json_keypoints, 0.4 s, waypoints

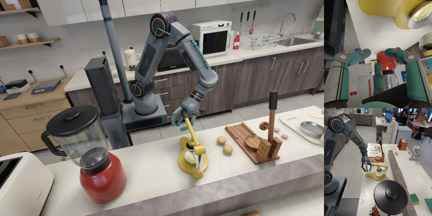R 193 -342 128, -64 -18 -75, -24 -87 42, 35, tips 0 -26 146, 23 13 146, -22 12 146. Camera 47 -908 617, 11 83 -54, 97 -20 -10
{"arm": {"points": [269.5, -319.6, 217.7, 199.3, -317.5, 116.6, 186.0, -365.6, 139.8], "thumb": [0.0, -25.7, 146.3], "index": [22.6, 12.6, 146.4], "middle": [-21.7, 12.3, 146.4]}}

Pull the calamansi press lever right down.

{"arm": {"points": [272.3, -315.6, 228.7, 207.2, -292.0, 117.4, 182.5, -384.1, 162.1], "thumb": [0.0, -51.9, 146.4], "index": [44.4, 25.6, 146.5], "middle": [-50.8, 29.4, 144.9]}}
